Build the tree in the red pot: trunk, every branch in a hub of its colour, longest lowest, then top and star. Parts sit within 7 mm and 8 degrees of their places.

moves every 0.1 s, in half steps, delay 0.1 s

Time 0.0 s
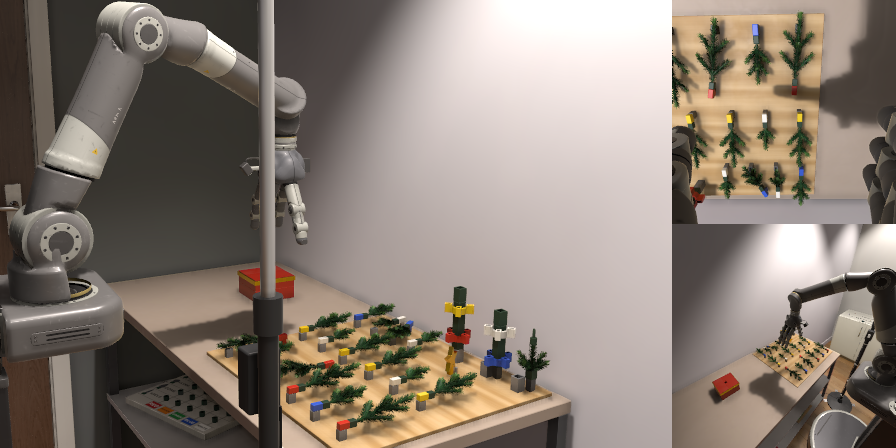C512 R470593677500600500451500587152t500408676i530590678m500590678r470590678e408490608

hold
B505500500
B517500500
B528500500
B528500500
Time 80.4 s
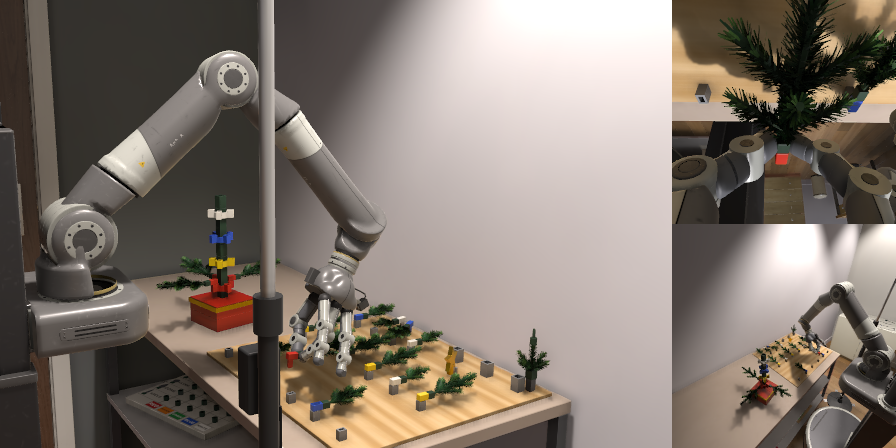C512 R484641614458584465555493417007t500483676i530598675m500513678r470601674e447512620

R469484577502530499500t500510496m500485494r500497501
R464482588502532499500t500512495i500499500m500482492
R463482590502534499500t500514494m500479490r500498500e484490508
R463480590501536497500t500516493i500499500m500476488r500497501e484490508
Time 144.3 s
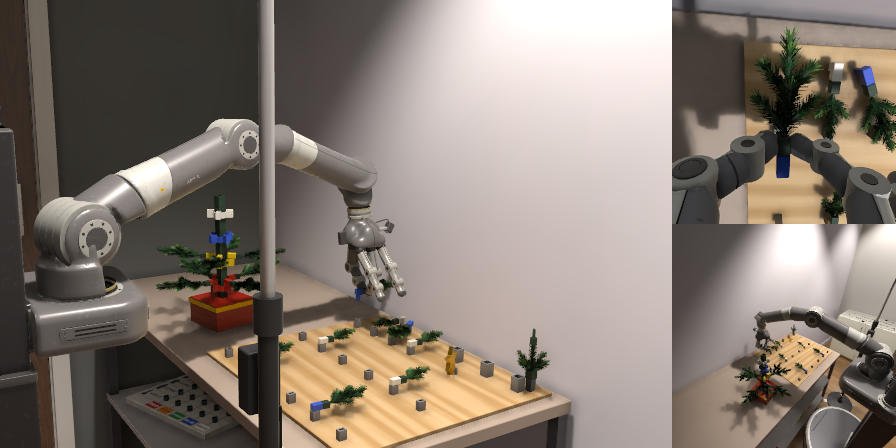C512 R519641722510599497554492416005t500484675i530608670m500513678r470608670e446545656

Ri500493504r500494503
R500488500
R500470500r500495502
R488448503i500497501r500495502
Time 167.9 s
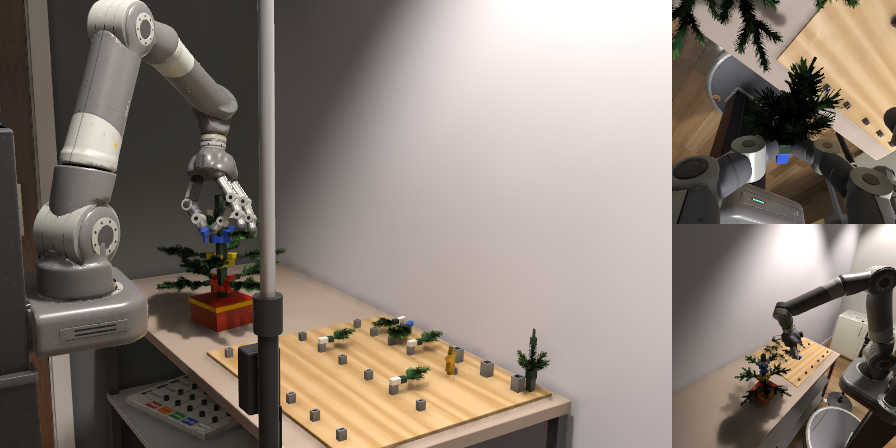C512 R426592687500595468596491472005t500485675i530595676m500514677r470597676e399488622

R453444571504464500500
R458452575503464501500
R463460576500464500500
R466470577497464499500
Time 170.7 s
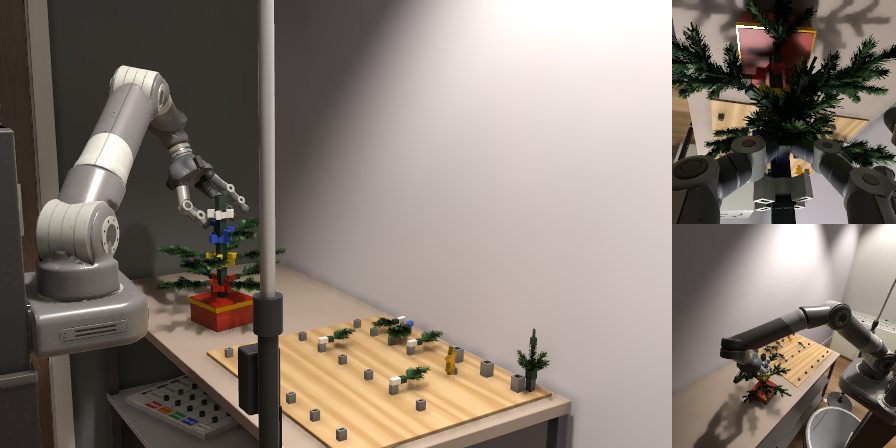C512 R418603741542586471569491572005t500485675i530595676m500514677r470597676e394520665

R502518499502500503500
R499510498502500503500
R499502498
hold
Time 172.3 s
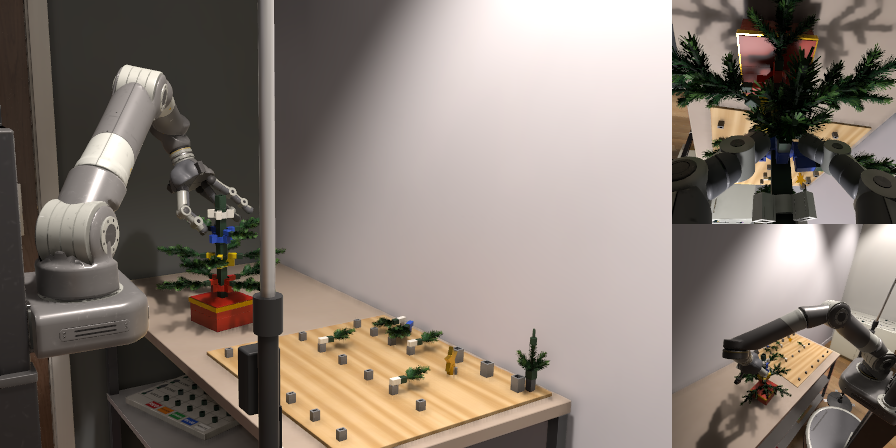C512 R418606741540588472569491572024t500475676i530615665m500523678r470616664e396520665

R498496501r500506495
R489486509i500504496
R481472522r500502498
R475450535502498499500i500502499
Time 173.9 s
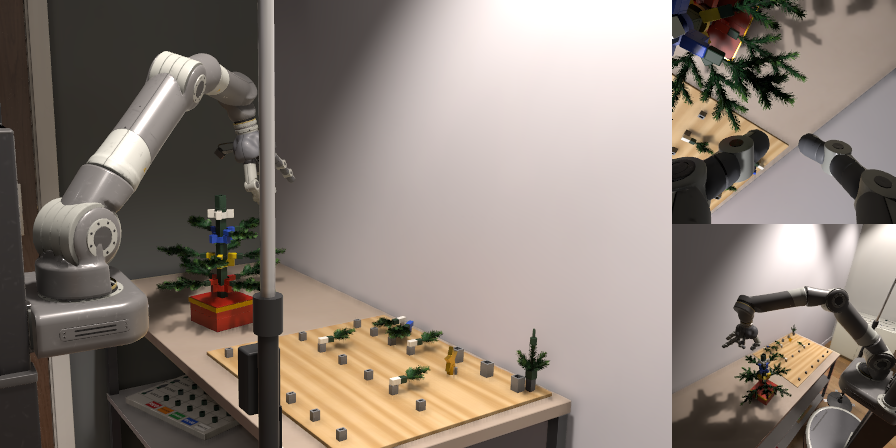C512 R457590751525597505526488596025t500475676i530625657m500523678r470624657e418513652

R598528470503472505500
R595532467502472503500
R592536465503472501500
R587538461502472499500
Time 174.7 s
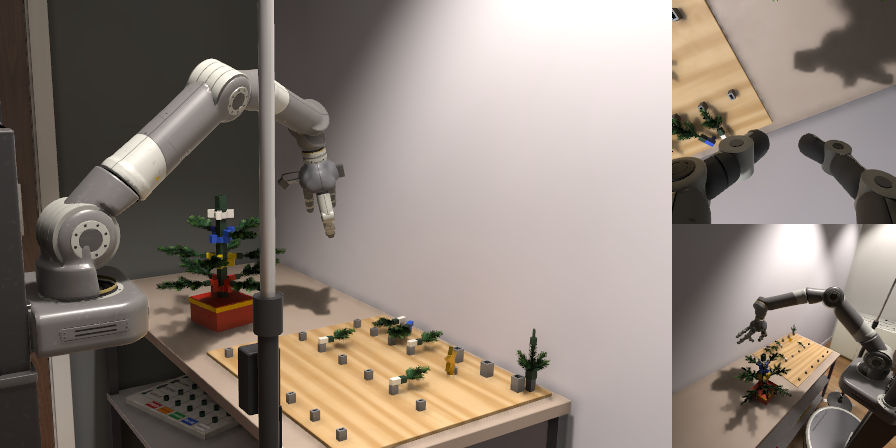C512 R497606735519597516483487598025t500475676i530625657m500523678r470624657e441517638

R577550450503474491500e548514453
R575550450503474491500
R571554447505476490500
R568556447507476488500
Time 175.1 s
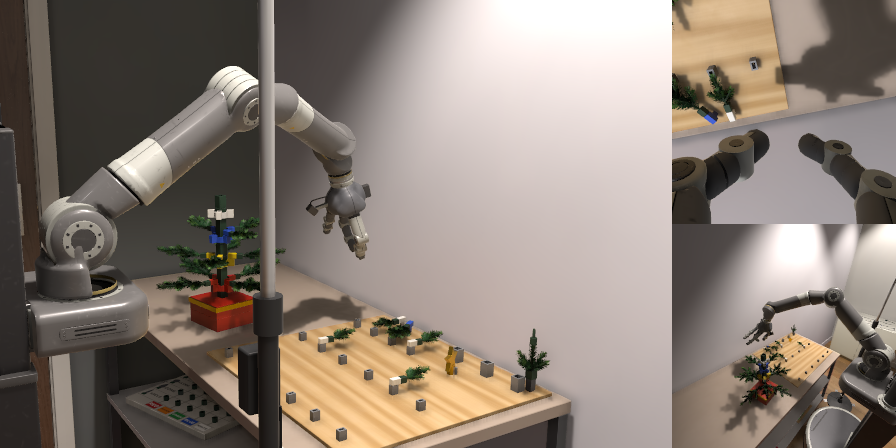C512 R514618724521595523462486592025t500475676i530625657m500523678r470624657e452520628

R567556445507476488500
R565556446507478488500
R562558448507478488500
R558560450508478490500
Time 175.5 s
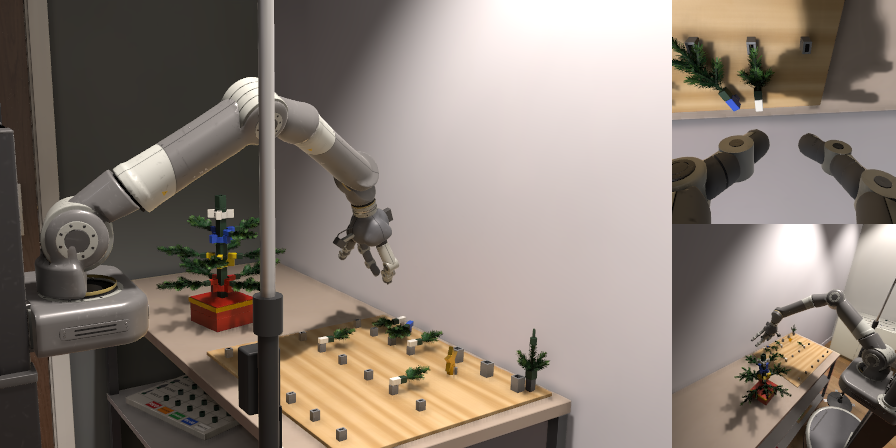C512 R530631712525592532445486582025t500475676i530625657m500523678r470624657e461525617

R555562455509480492500
R549566461507484493500
R537568469506488494500
R521558481504492495500
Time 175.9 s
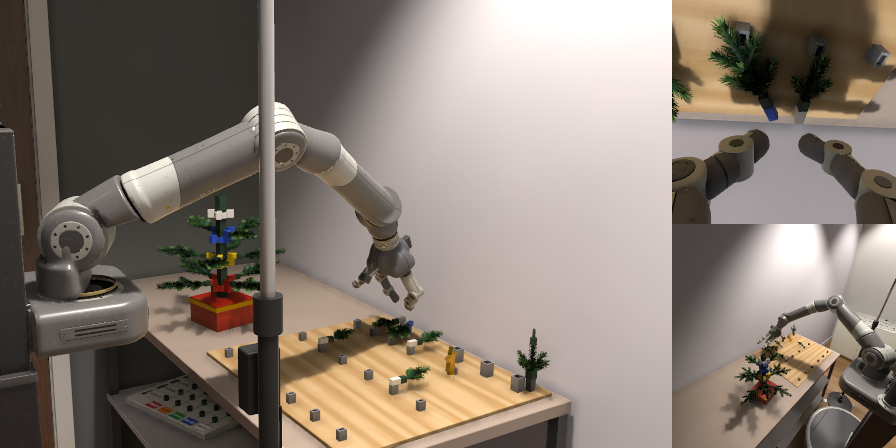C512 R541645703524588540433485573025t500475676i530625657m500523678r470624657e470536607

R507540493
R502518499
R500506500
hold
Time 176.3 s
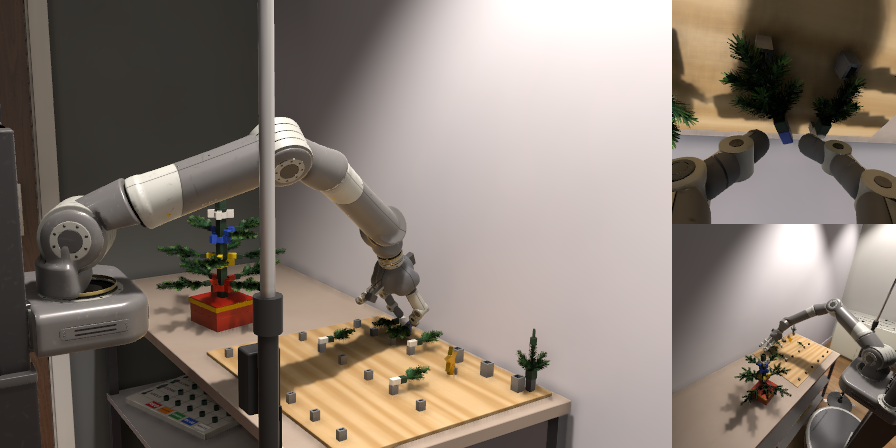C512 R543652702525587542431486571025t500475676i530625657m500523678r470624657e474543605

hold
R498512501
R498526501t500503500m500496500
R501530502499502498500t500504500
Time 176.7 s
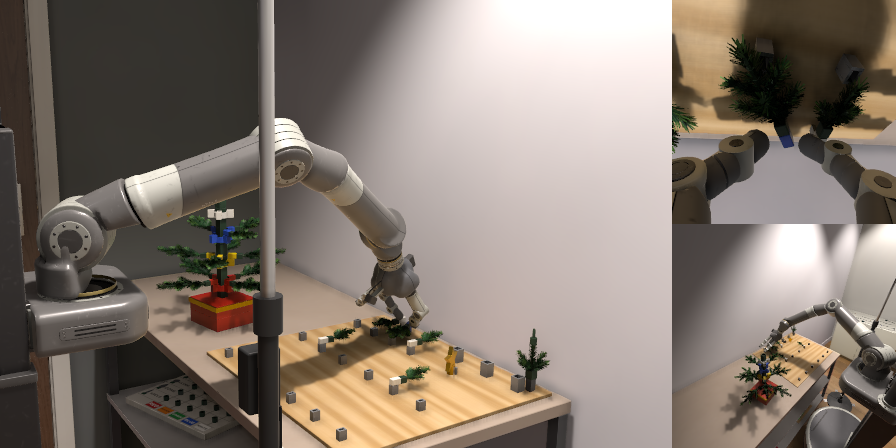C512 R543655702525587542431486571025t500475676i530625657m500523678r470624657e474543605

R502522503t500504500m500495500
R499512503502500499500t500504500m500495500
Rt500504500m500495500
R499500498t500504500m500495500
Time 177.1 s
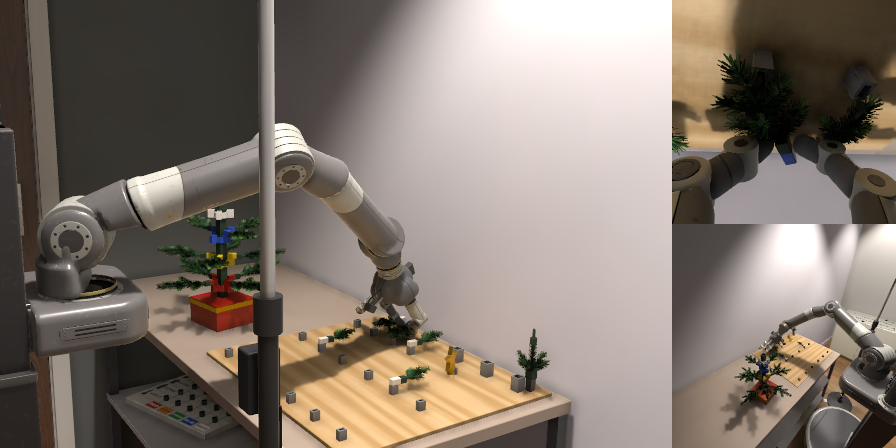C512 R543659702526587542431486571015t500479675i530625657m500518678r470624657e474546607

Rt500504500m500495500
Rt500499500m500499500
Rt500506497i500498501m500489495r500497502
Rt500514494i500495504m500478489r500494505
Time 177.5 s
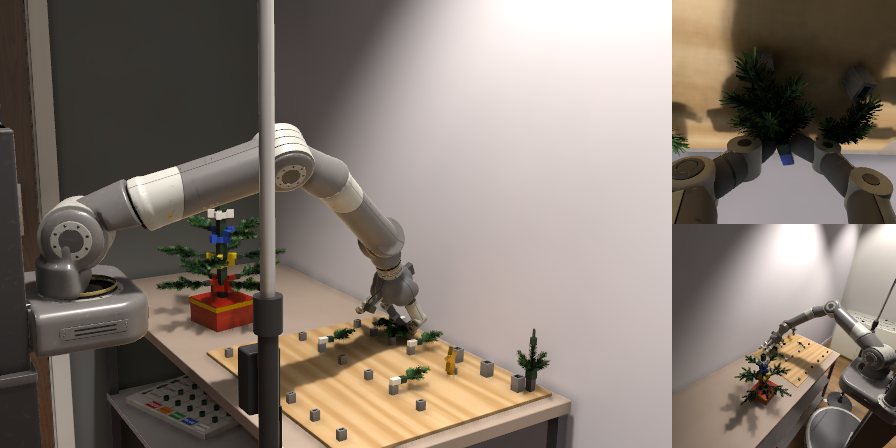C512 R543659702526587542431486571011t500481676i530625657m500515678r470624657e474546607

R500498500t500520491i500492507m500470484r500492506
R499484498i500493506m500473486r500492506
R501466497i500494504m500473486r500492506
R500448496i500494504r500492505
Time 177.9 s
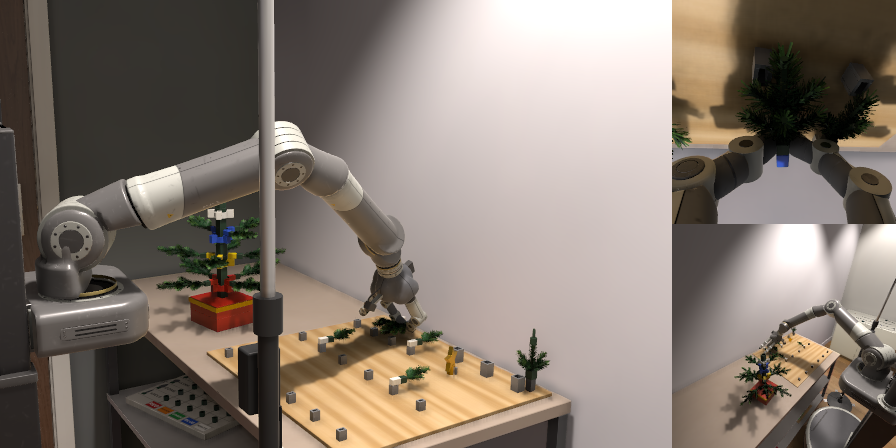C512 R543656702526587542431486571005t500483675i530614666m500512677r470616664e474545606

R498440497i500495503r500492505
R499444498i500493504r500492505
R500458500
R501478502i500493504r500494504
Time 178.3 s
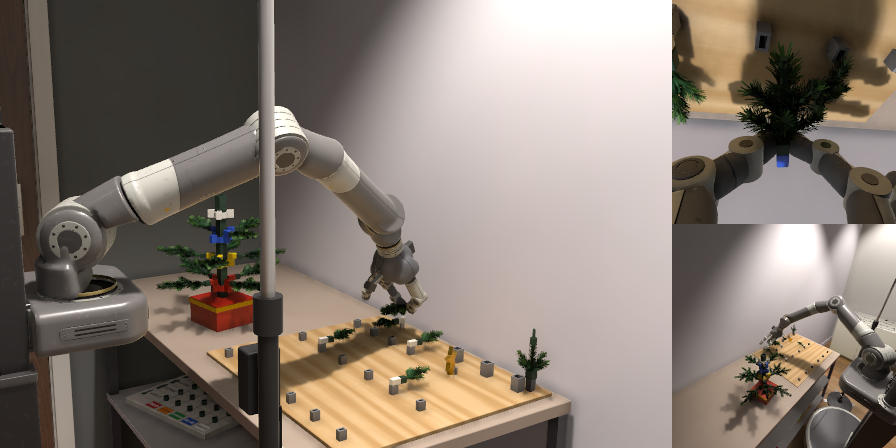C512 R543644701526587542431486571005t500483674i530606671m500512677r470606670e472538604

Ri500494503r500493504
R500500500i500494503r500493504
Rr500493504
R500496500i500496502r500495503
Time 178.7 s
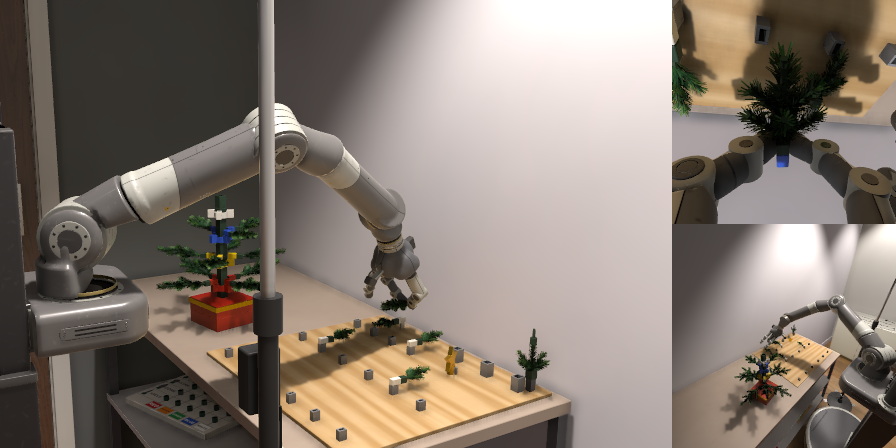C512 R543643702526587542431486571005t500483674i530599674m500512677r470599674e471536603

R500480500
R497458499498500501500e492482491
R483432496497500502500e484466486
R468416494496500505500i500498500e472446487
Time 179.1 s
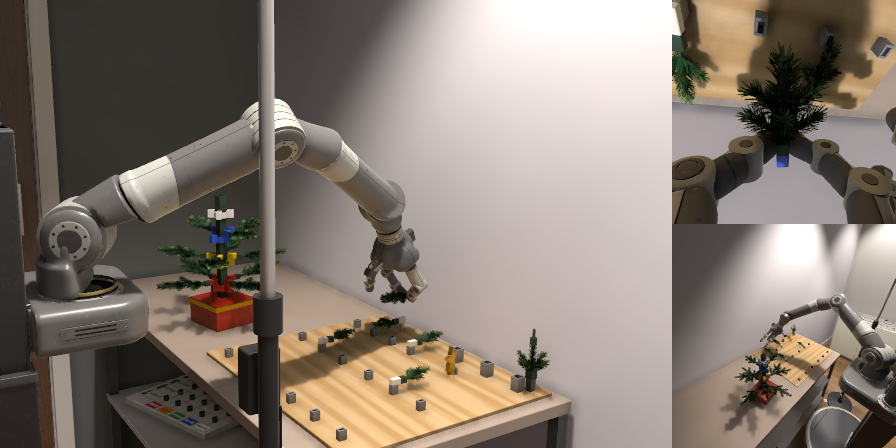C512 R542636701526587542431486571005t500483675i530596676m500512677r470595676e470534602

R453412490493500507500e465438489
R443414489492500510500
R436418489490500511500
R433420488489500512500
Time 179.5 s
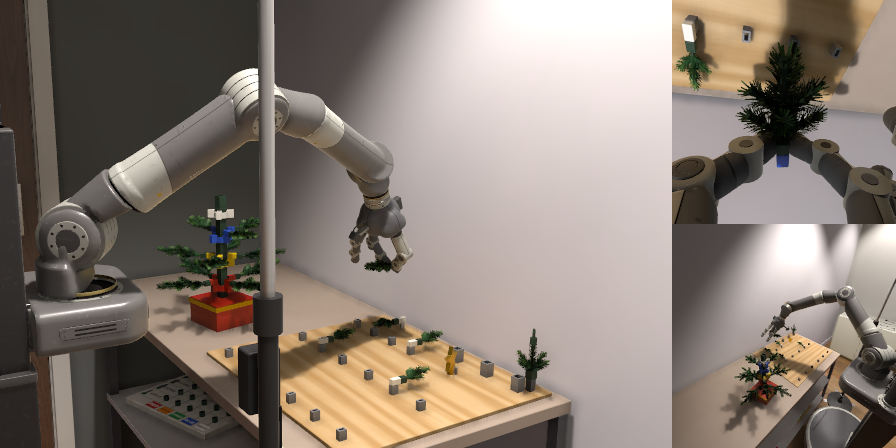C512 R531617699521590537432486572005t500483674i530594676m500512677r470595677e463521599

R428424487489500512500
R426426488489502512500
R423428488489502512500
R421432492489500512500
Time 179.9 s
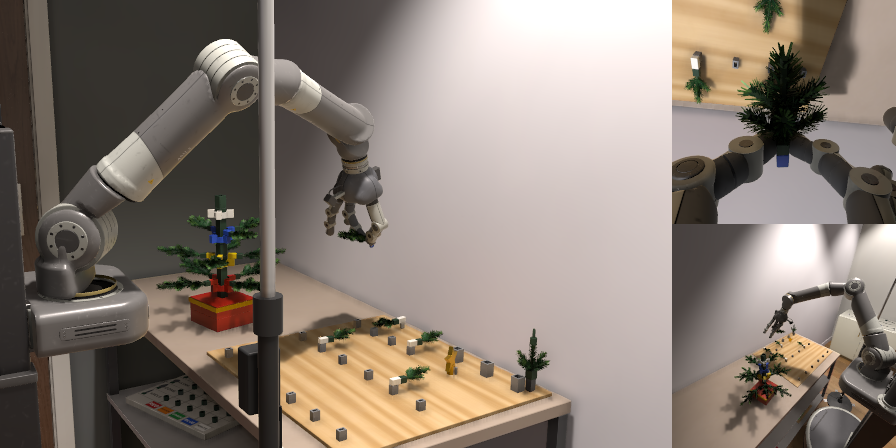C512 R515600696515594530434487574005t500483674i530594676m500512677r470595677e452509598

R419434493490500511500
R417436494490500511500
R411442495491500508500
R410446501491500508500
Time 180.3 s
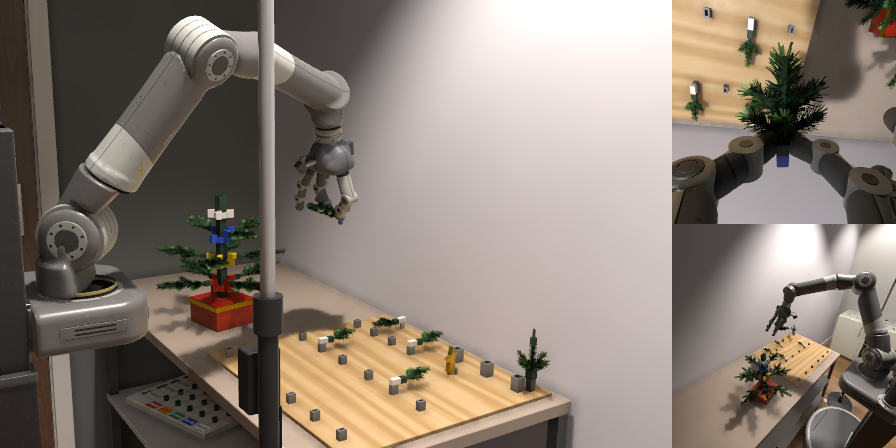C512 R497585694508597523435487575005t500483674i530594676m500512677r470595677e440499597

R407452503493500507500e450472499
R404458507494500506500
R399466510
R399474517498500501500
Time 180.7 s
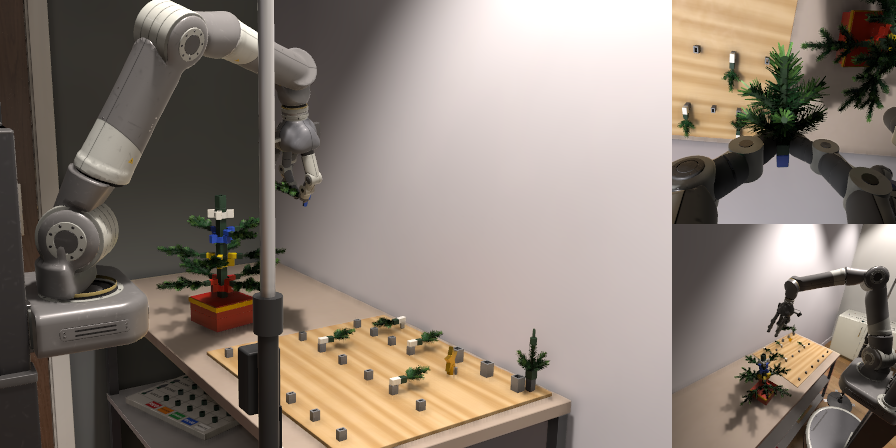C512 R476575695505598519435488575005t500483674i530594676m500512677r470595677e427491597

R398488523499500498500
R399498527501500494500
R401510531503500493500
R404520536506500491500
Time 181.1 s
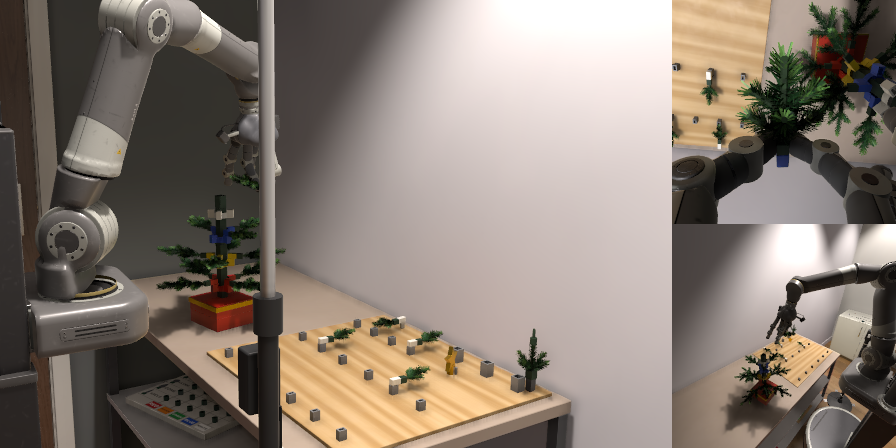C512 R453573700508598520435490576005t500483674i530594676m500512677r470595677e412485598

R409530540508500490500
R413536539510500489500
R419540540509500487500
R424542542509500487500
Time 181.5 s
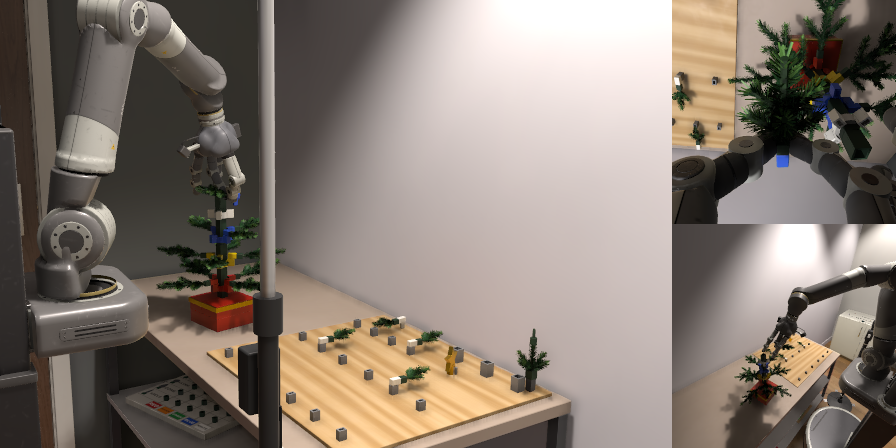C512 R433580709517595525435492575005t500483674i530594676m500512677r470595677e402483600

R434546542508500490500
R445548540506500491500
R460552538507500493500
R474554533506500494500
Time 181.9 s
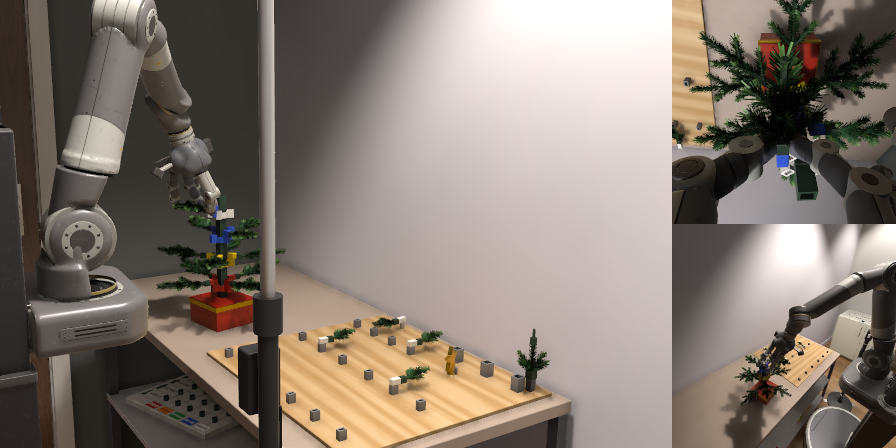C512 R419591718524592529434493575005t500483674i530594676m500512677r470595677e404485607

R495546525
R507536519
R510518508
R503504501502498499500
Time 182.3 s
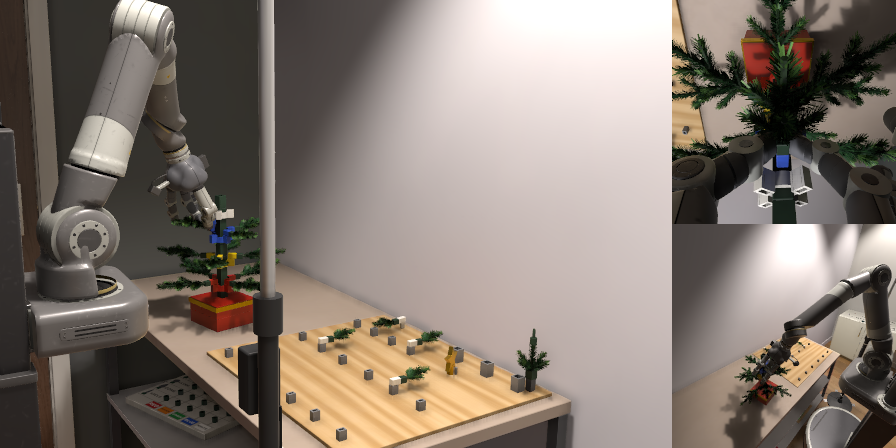C512 R418600724526592531435493575005t500483674i530594676m500512677r470595677e410489616

hold
hold
R503506501
R503514501499502503500
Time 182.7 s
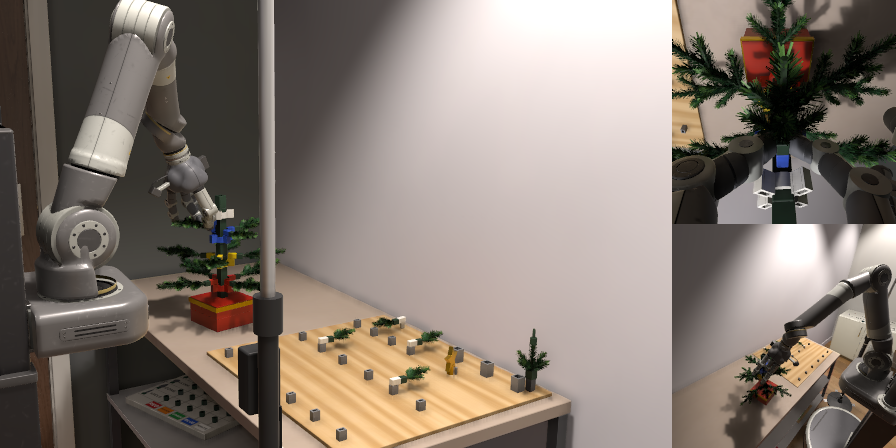C512 R418600724526591532434493575005t500483674i530594676m500512677r470595677e410489616

R500518500
R500518500498500501500
R502518499497500502500
R503518501496500505500
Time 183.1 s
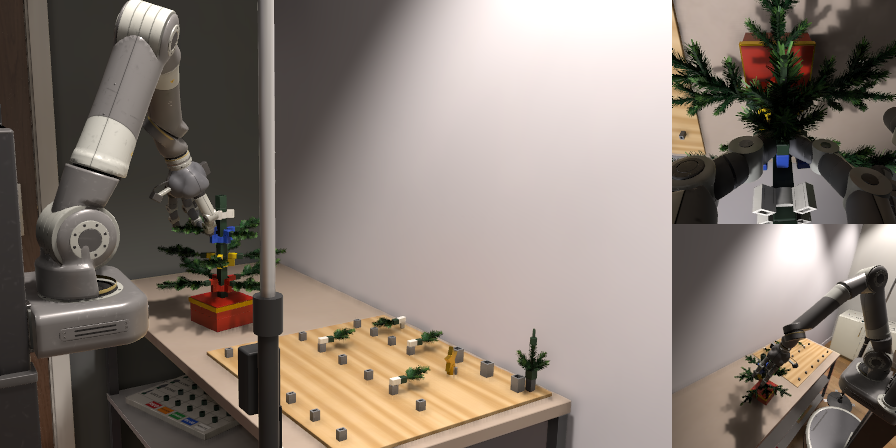C512 R418604724525592530434493575005t500483674i530594676m500512677r470595677e412490618

hold
R500504500
R499502498
hold
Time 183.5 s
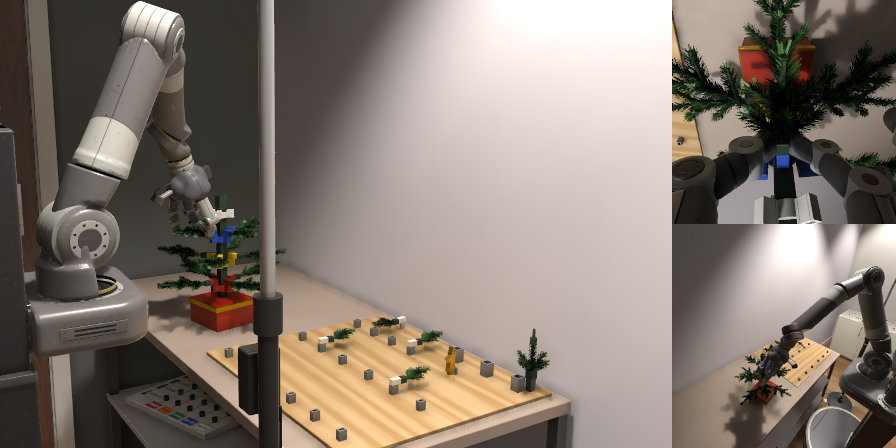C512 R418606724523593530435492575005t500483674i530594676m500512677r470596676e414491620

Rt500514494m500479490
Rt500505498m500493497e508504502
R502498499t500499500m500501500r500499500
Rt500498500m500502500r500499500
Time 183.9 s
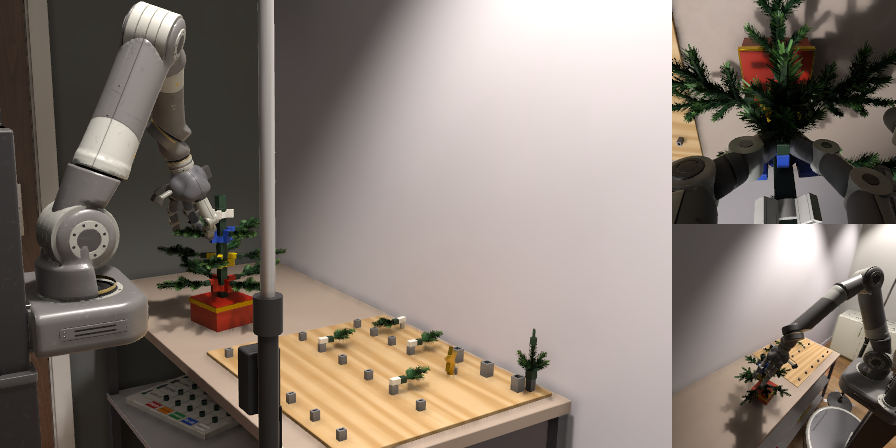C512 R418606724523593530435492575007t500483675i530594676m500514677r470596676e415491620

R500500500t500496500m500502500r500499500
Rt500496500m500503500r500500501
Rt500493500i500514493m500507500r500511495
Rt500495501i500520489r500513493
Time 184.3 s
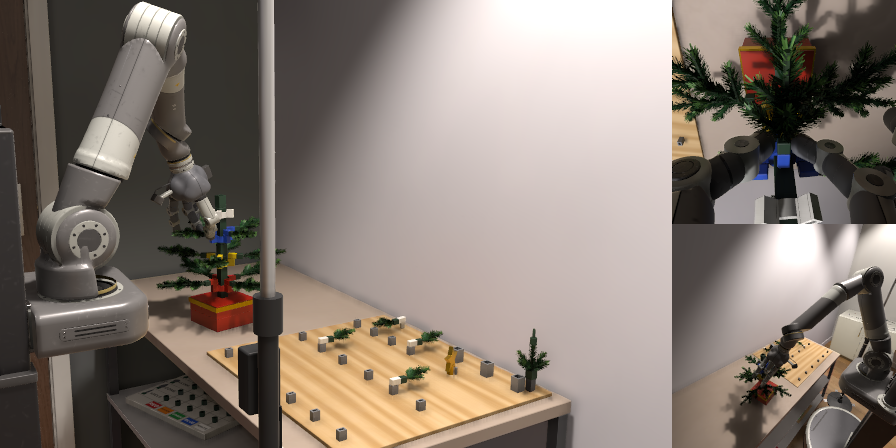C512 R418606724523593529435493575014t500479675i530595676m500517677r470597676e415491619

Rm500505501r500525483
Ri500515490
Ri500512491
Ri500509493m500501500r500505495
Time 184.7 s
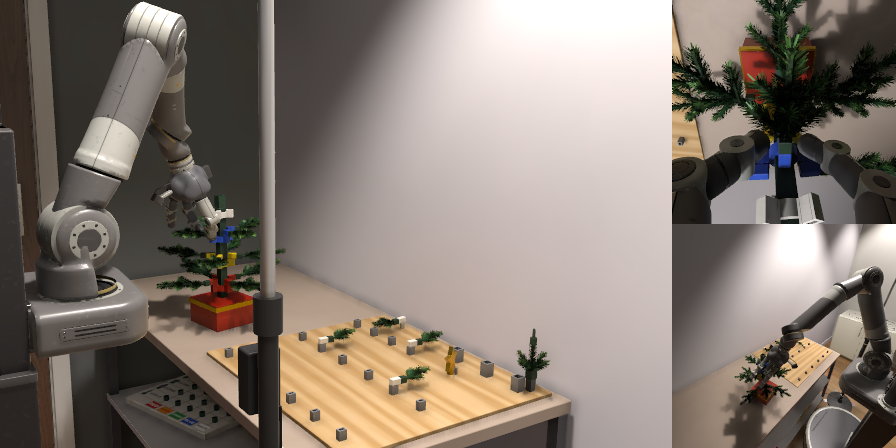C512 R418606724523593529435493575024t500475675i530617663m500523678r470621660e415491620

R499496498t500499500i500505495
R494480494r500502498
R493462485i500502498
R506440472
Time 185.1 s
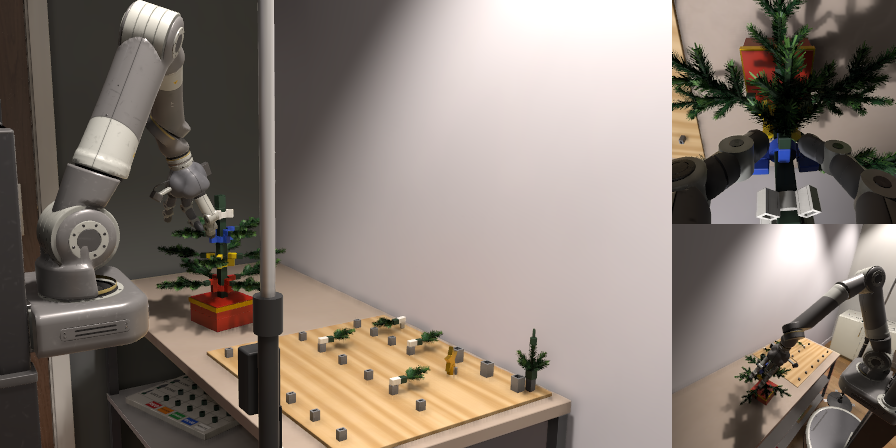C512 R418603723523593529435493575025t500474676i530623658m500523678r470624657e414491618

R527428461
R553430456
R573440455
R586450456
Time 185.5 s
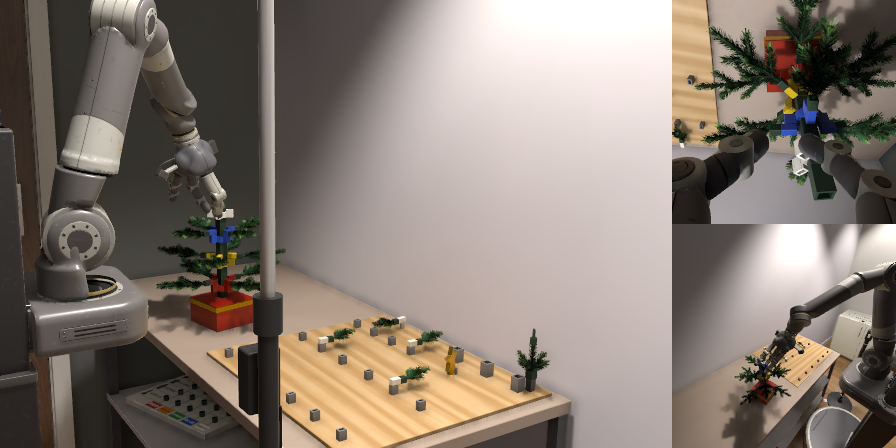C512 R426588714524593530434493575026t500474676i530625656m500523678r470625657e405485605

R592458458500502500500
R594466461
R595474463
R601488468
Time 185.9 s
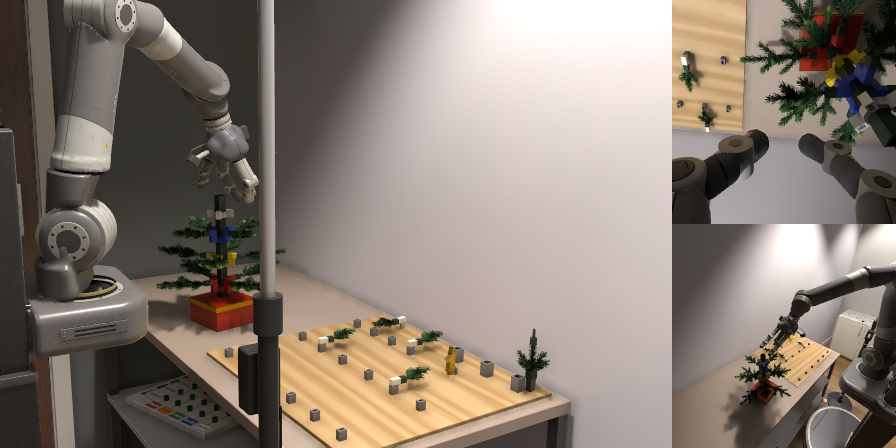C512 R446580705523593530435492575026t500474676i530625656m500523678r470625657e397482598

R604500473
R604518481502502499500
R601530487502504499500e586520497
R598540494
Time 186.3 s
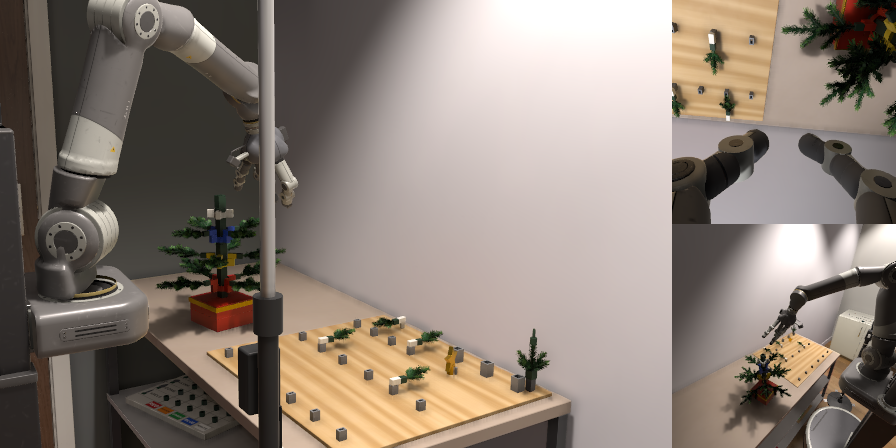C512 R469581700524592530436492576026t500474676i530625656m500523678r470625657e408484597

R595550500501504497500
R590558506
R585562510502502499500
R583566511502504499500
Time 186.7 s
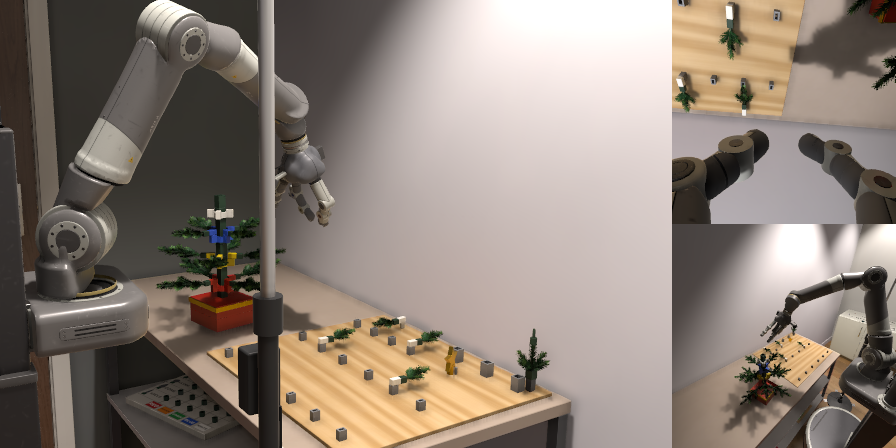C512 R490593701524592529437492577026t500474676i530625656m500523678r470625657e428492599

R580570513
R573572517501502497500
R572574520
R571576521502504499500
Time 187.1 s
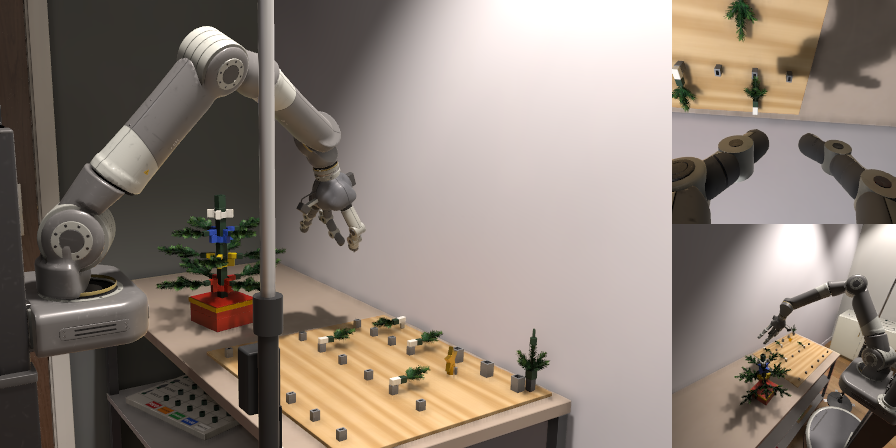C512 R508609704525593529439492579026t500474676i530625656m500523678r470625657e444503605

R568578521
R563578521502502496500
R562578522502504496500
R558578520
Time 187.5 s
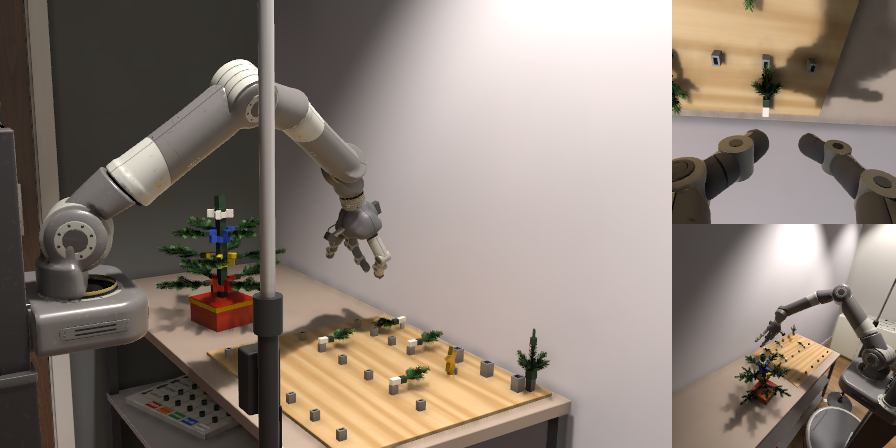C512 R523626708526592528440492580026t500474676i530625656m500523678r470625657e456517612

R552580519502502499500e541574526
R546580516e534572523
R535576513e525564524
R520560509e516546518
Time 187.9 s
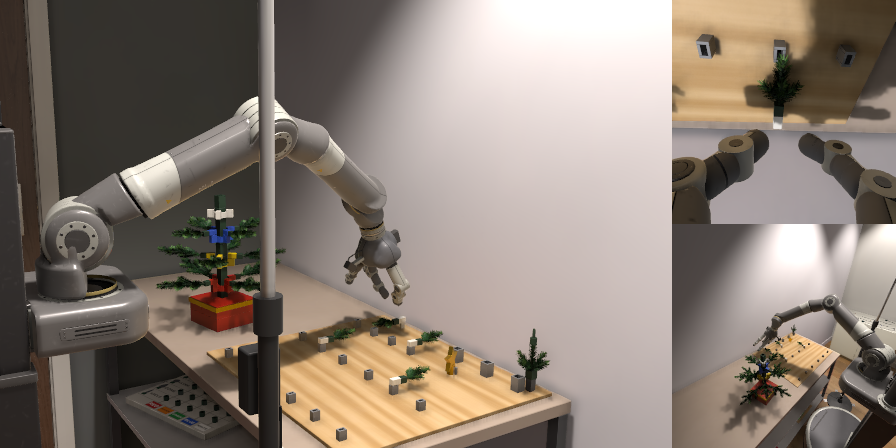C512 R535644711526592528442492581026t500474676i530625656m500523678r470625657e466534619

R508542505501502497500e509528511
R501520502e503512505
R498506504502500499500e500502504
R499498503
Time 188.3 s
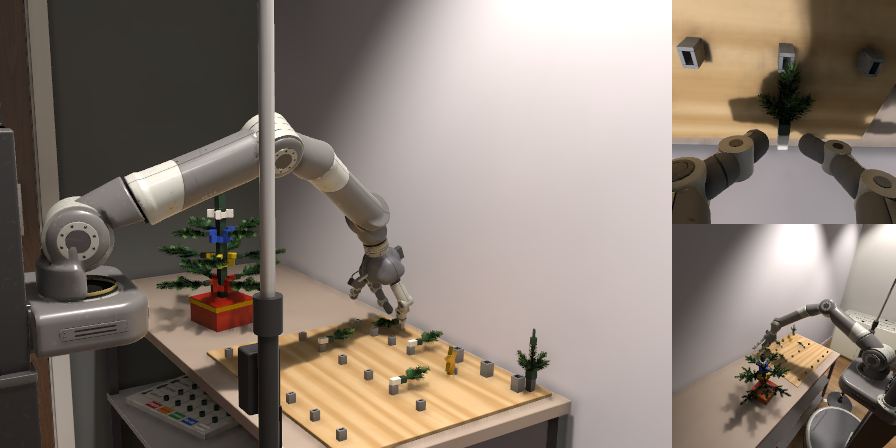C512 R537653712527592528442492581026t500474676i530625656m500523678r470625657e468542621

hold
R500502500
R501512502
R499524503t500504500m500496500
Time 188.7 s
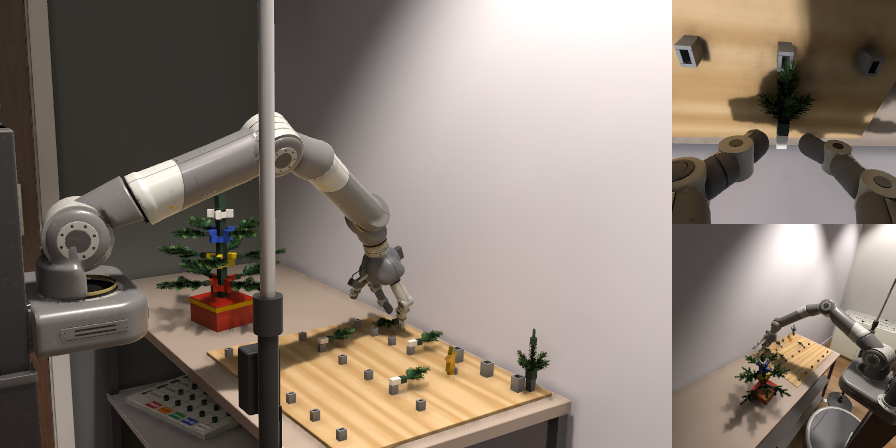C512 R537653712527592529442492581026t500474676i530625656m500523678r470625657e468541622

R499528503m500495500
R501524502499500498500t500504500m500495500
R503514501t500504500m500495500
Rt500504500m500495500
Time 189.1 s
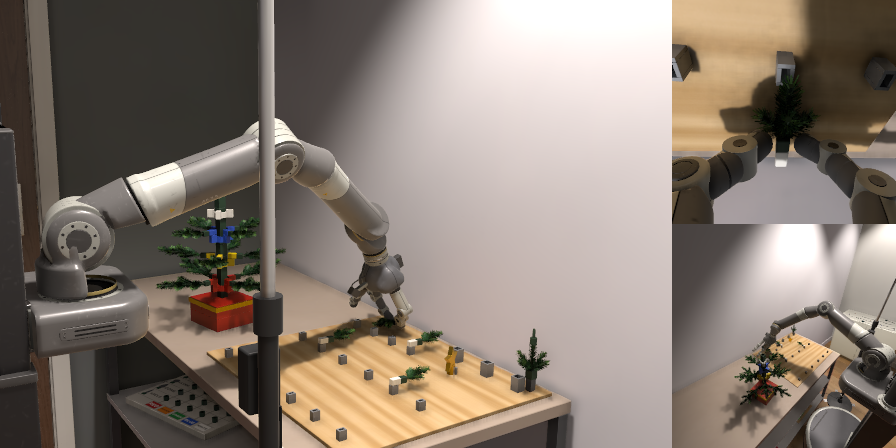C512 R537658713528592528442492581017t500478676i530625656m500519678r470625657e469545623

Rt500504500m500495500
Rt500504500m500495500
Rt500504500m500495500
R499496498t500503499i500499501m500494498r500499501
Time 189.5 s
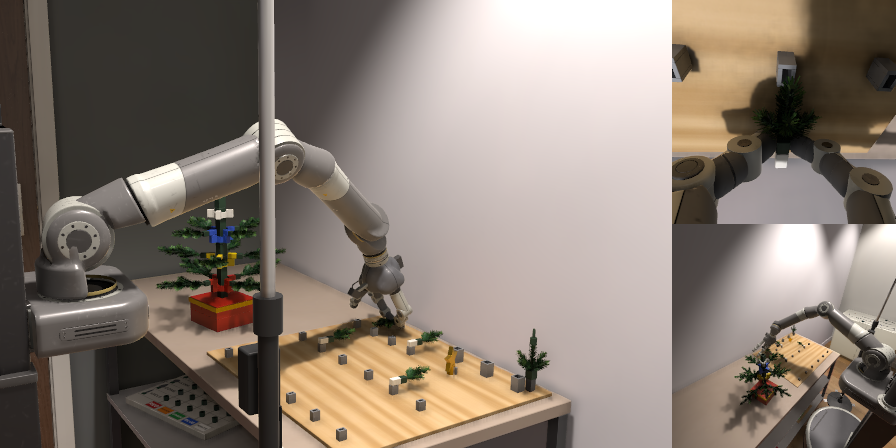C512 R537659713528592528442493581009t500482676i530625656m500514679r470625657e469545624

R499484498t500510496i500496504m500483492r500494505
R499468498t500517492i500493506m500472485r500493506
R499450498t500519491i500493506m500470484r500493506
R499440498t500520491i500492506m500470484r500492506
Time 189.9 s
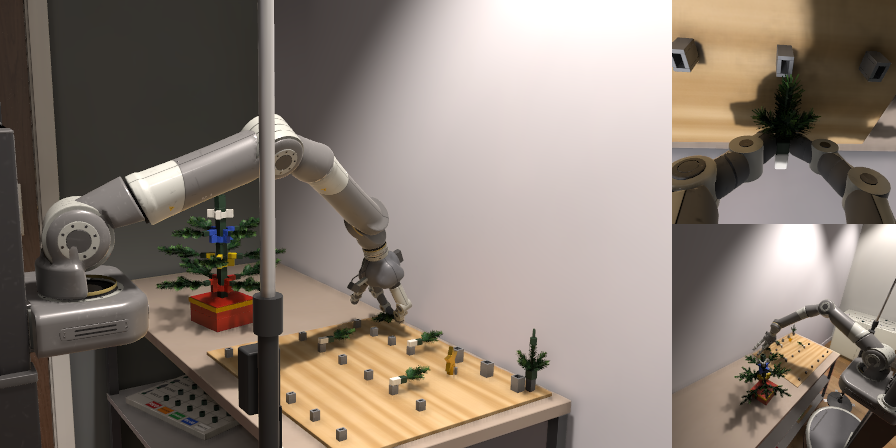C512 R537654713528592528442493581006t500483675i530620661m500512678r470619661e468542623

R499444498i500492506r500492506
R497456499i500492506r500492506
R498478501i500492505r500492505
Ri500492505r500492505
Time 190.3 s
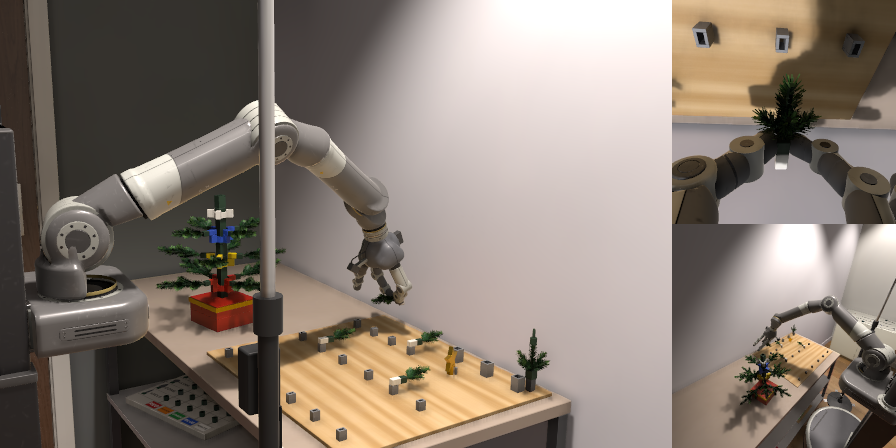C512 R536642712528592528442492581005t500484675i530611668m500512678r470611668e466536621

R500500500i500492505r500493504
Ri500492505r500493504
Ri500492504r500494503
hold
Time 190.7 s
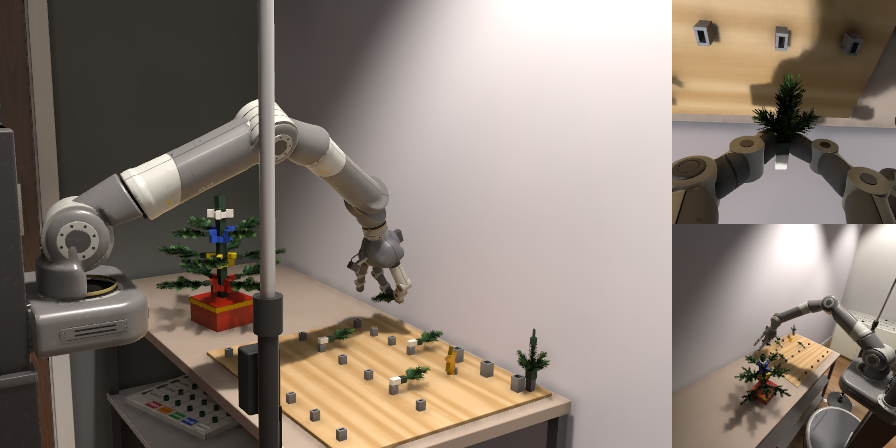C512 R536642712528592528442493581005t500484675i530602673m500512678r470602673e466535621

R494492502500502500500r500496502
R482478502500504500500i500497501r500496501
R466456506500508500500
R449438509498512501500
